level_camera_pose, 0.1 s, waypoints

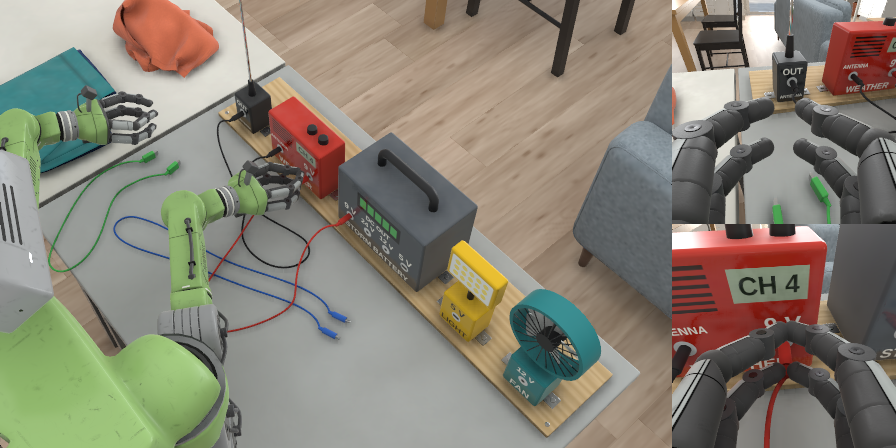R -89 1248 973, 77 30 56, 58 1 -81, 0, tips 18 -2 147, 18 7 148, -18 10 147, -18 -6 146. L -396 1196 1102, 86 28 43, 45 0 -89, 15, tips 18 16 147, 18 -16 147, -18 -16 146, -18 16 147. Base. Camera 1331, 0 82 57, 100 0 0
R478812493577530556558501419000t500500500i500500500m500500500r500500500 L401799526586528543545500411015t500500500i500500500m500500500r500500500 B500500500

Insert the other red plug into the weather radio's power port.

R479812494578529556558501419000t500530479i500457466m500458470r500541470 Lm500499500 B500501500
